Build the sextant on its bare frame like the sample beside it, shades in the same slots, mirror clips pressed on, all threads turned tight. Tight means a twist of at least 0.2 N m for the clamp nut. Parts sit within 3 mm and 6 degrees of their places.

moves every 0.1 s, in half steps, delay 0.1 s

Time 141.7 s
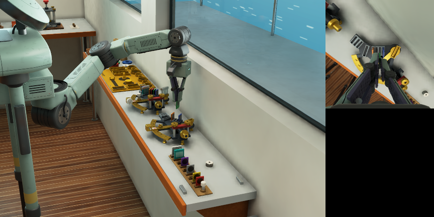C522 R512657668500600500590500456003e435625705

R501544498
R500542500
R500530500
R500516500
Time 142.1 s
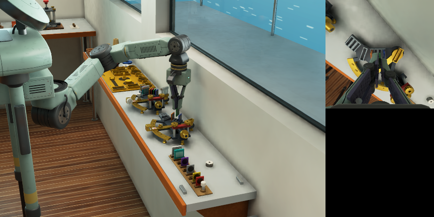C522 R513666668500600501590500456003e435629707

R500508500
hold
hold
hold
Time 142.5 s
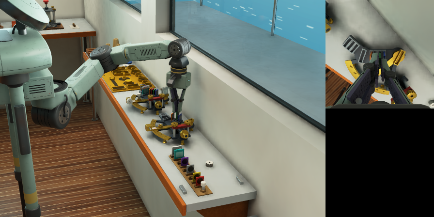C522 R513668668500600501590500456003e435631707

R498502499
R500506500
R500508500497500501500
R501510498
R500510500500500500500
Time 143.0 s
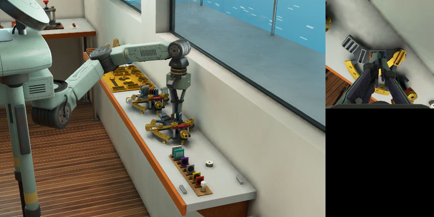C522 R513669668500600500590500456003e435631708

R500510500
R500508500
hold
hold
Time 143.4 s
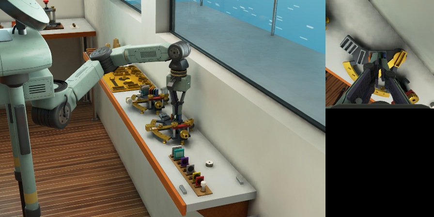C522 R513671668500600500590500456003e435632708

hold
hold
R500500500
R499496497
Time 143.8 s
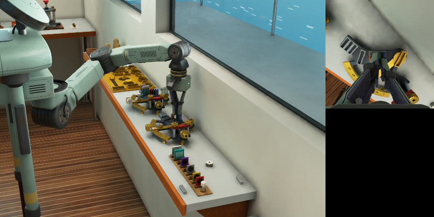C522 R513671668500600500590500456003e435632708

hold
R499498497500500500510
R500500500500500500503
R500498500
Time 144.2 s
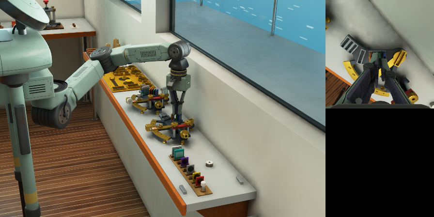C522 R513671667500600500590500456006e435632708

R500486500
R501472498
R501466491500496500500
R501468481500488500504
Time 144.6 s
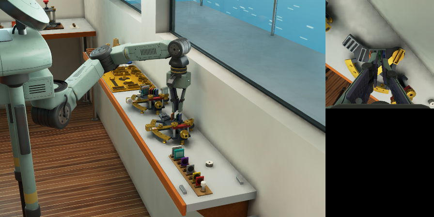C522 R513667667500600500590500457008e435630707

R506480456500472500500
R511492428500454500500
R515500398500438500500e540462457
R515500379500426500500e546456444
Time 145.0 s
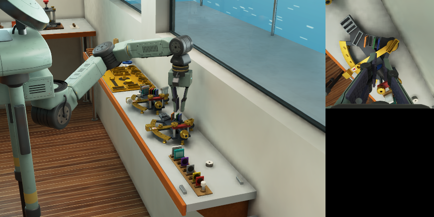C522 R514663656500600500598500480012e439626703

R518500369500420500500e561478440
R519500367498418499500e570490434
R518500369498418499500e571502432
R516502368498418499500e568498423
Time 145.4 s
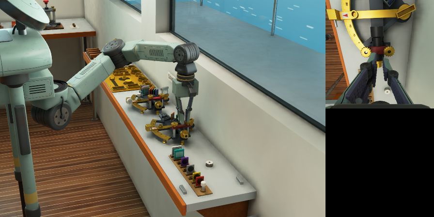C522 R518663628500600500593500537012e451620690

R517508370498420499500e567508420
R519512367498418499500e566508412
R519520367500418500500e558504406
R518524369500418500500e556514402
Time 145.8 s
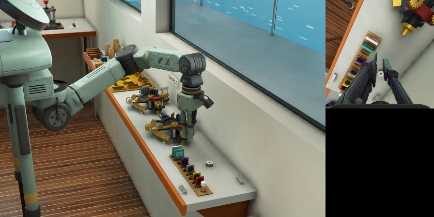C522 R522665601499600500557500582012e465621673

R519526367499416497500e550518396
R520528373499420497500
R517526378499424497500
R515522391498432499500
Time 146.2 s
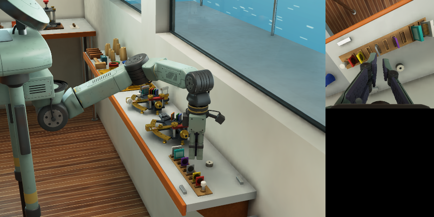C522 R525671573499600501502499600012e476623650

R512516416498446499500
R510512446498464499500
R507506476499482497500
hold
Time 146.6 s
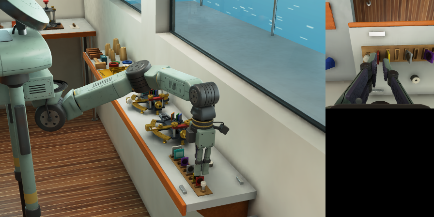C522 R527674557499600500468500595012e479624633

hold
hold
R500500500
hold
R498506499499498502500
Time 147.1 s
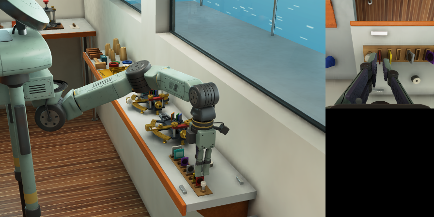C522 R528674557500600500468500595012e479624632

R498514499
R499518502
R500518500
R500512500
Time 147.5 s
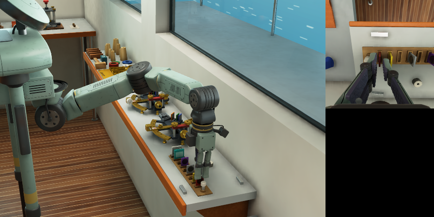C522 R527677557499600500467500594012e479625633

hold
hold
R500500500498500499488
hold
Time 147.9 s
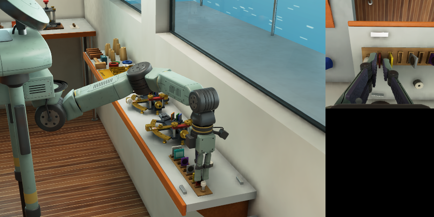C522 R527678557500600500467500594012e479626633

hold
hold
hold
hold
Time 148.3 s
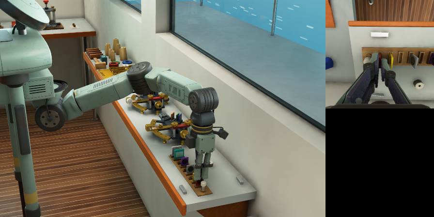C522 R527678557500600499467501594004e479626634

hold
hold
R500490500
R500480500
R500462500
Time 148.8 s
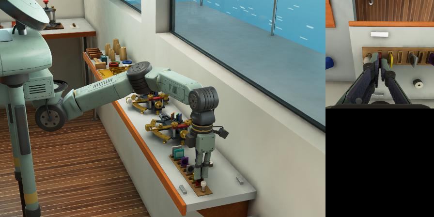C522 R527676557500600499467501594003e479626633

R499446504500498500500
R497436522502496501500
R494434544502492501500
R488440577500484500500e487482564
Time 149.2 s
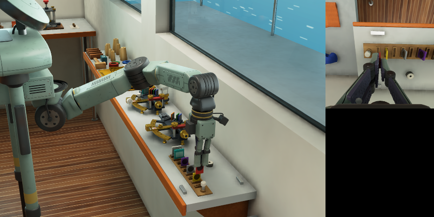C522 R527665560500600499465500594003e477621633

R484448603500478500500e483490591
R483468622501476503500
R480484630501474503500
R480496630502474501500
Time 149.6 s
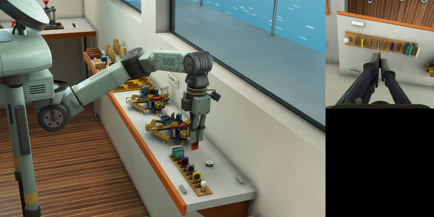C522 R524656582500600499451501587003e473617650

R478500633502474501500e461514609
R478500633502474501500e460526606
R480502634502472501500
R480502634502472501500
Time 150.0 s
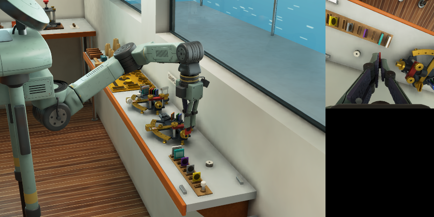C522 R519655609501600499435501576003e464619673

R478502633501474503500
R479500632501474503500
R482500628502474501500
R479500632502474501500e432512560
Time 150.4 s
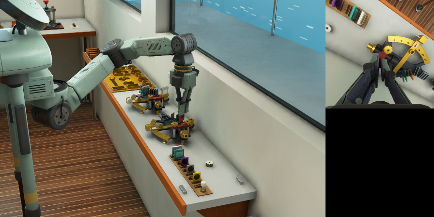C522 R515655637500600500422500562003e450620691

R479500629502474501500e435514552
R482500614502478501500
R488500591502482501500e450494526
R491500559502488501500e464488514
